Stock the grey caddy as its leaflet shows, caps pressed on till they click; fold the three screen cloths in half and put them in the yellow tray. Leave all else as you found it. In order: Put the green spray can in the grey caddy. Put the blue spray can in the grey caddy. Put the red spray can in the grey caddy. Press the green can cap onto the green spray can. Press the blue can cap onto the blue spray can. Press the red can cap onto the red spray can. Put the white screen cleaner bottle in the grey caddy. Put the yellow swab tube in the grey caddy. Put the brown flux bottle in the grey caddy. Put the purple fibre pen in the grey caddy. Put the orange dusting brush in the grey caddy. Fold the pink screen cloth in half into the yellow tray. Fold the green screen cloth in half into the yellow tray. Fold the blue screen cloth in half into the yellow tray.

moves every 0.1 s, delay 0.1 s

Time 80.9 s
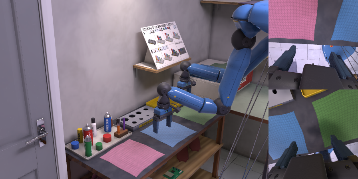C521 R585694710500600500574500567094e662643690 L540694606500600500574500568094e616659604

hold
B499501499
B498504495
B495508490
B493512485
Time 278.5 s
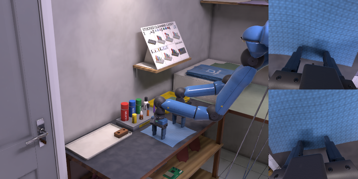C521 R576732688500600500429500570060e653655691 L540732649500600500572500430060e615678624

R500504500 L500504500
hold
hold
R500503500500500500495 L500504500500500499495
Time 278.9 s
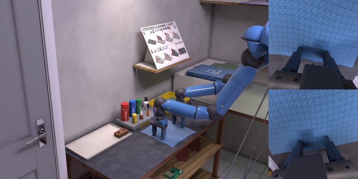C521 R576732688500600500429500570060e653654691 L539732649500600500572500430060e615678624

hold
L500504500500500500500
hold
hold
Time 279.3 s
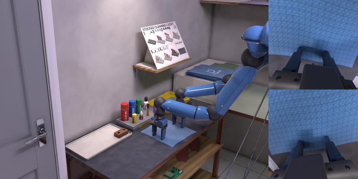C521 R576732688500600500429500570059e653654691 L539732649500600500572500430056e615678624

R500503500
R500503500500500500495 L500504500500500499494
hold
R500503500500500500497
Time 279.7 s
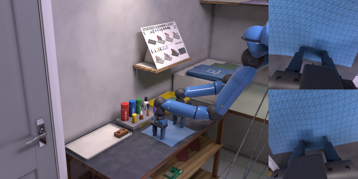C521 R576732687500600500429500570051e653654691 L539732649500600500572500430051e615678625

R500503500500500500494 L501504500500500500495
hold
hold
L500503500
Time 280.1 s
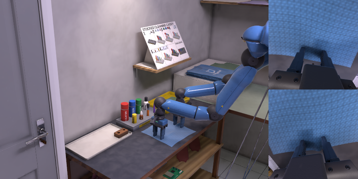C521 R576732687500600500429500570046e653654691 L539732649499600500572500430046e615678624

R500503501500500500494 L500503500500500499494
hold
hold
hold
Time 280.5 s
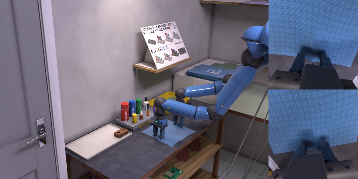C521 R576732687500600500429500570040e653654691 L539732649500600500572500430041e615678625

R500503500500500500495 L501503500500500499495
hold
L500503500500500500497
hold
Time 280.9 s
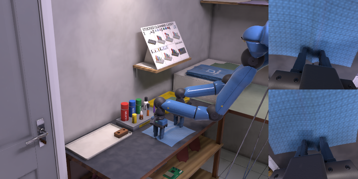C521 R576732687500600500429500570036e653654691 L539732650500600500572500430034e615678625

R500502501500500500494 L501503500500500499496
hold
L500503500
hold
R500502500500500500495 L500503500500500500495
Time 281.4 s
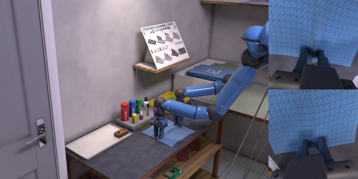C521 R576732687500600500429500570030e653655691 L539732649500600500572500430030e615678624

hold
hold
hold
R501502500500500500494 L500503500500500499494
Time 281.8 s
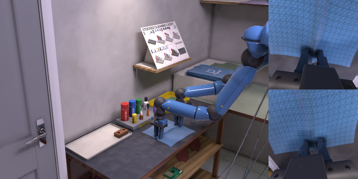C521 R575732687500600500429500570026e653654691 L539732650500600500572500430026e615678624

hold
hold
hold
R501502500500500499495 L501503499500500500495
hold
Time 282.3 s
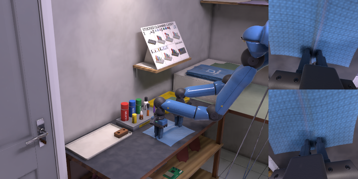C521 R575732687499600500429500570020e653655691 L539732650500600500572500430020e615678625

L500503499500500499497
hold
R500502501
R500502501500500500495 L500503500500500500497
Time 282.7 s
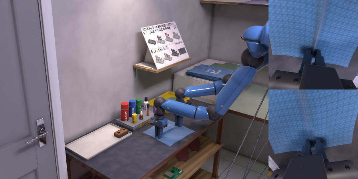C521 R576732687500600500429500570015e653654691 L539732650500600500572500430014e615678624

L500503500500500500497
R501502500500500499497 L501503499500500500497
hold
R501502500500500500504 L500503500500500499503
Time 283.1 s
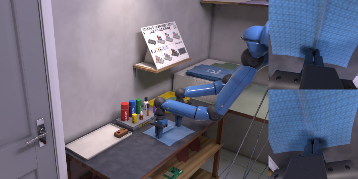C521 R575732688500600500429500570006e653654691 L540732649500600500572500430007e615678624

hold
R501502500500500499497 L500503500500500500497
R501502500500500499497
L500502500500500500497
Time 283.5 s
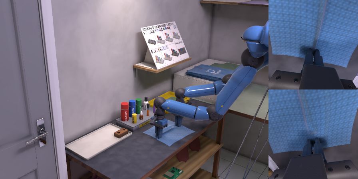C521 R575732687500600500429500570010e653654691 L540732650500600500572500430008e615678624

hold
L501502499500500499505
hold
hold
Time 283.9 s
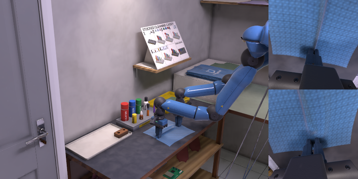C521 R575732687500600500429500570009e653654691 L539732650500600500572500430003e615678624

hold
R501502500500500500495 L500502500500500500495
hold
hold
hold
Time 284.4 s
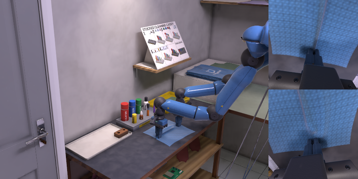C521 R575732687500600500429500570005e653655691 L539732650500600500572500430005e615678624

hold
hold
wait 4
R501502500500500499514
R501502500500500499507
